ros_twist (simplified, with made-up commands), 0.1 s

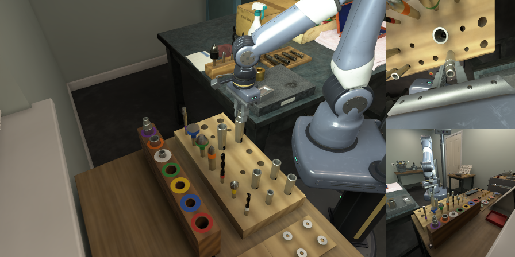R 370 39 942, 1 0 -100, 59 -81 0, 24. Base. Camera 387 722 1506, 15 -73 -67, -99 -15 -6

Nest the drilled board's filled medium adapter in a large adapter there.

twist: {linear: {x: -0.002, y: -0.006, z: -0.003}, angular: {x: -0.01, y: 0.02, z: 0.00}}
gripper: {position: 0.021}
cmd_vel: {linear: {x: 0.000, y: 0.000}, angular: {z: 0.00}}
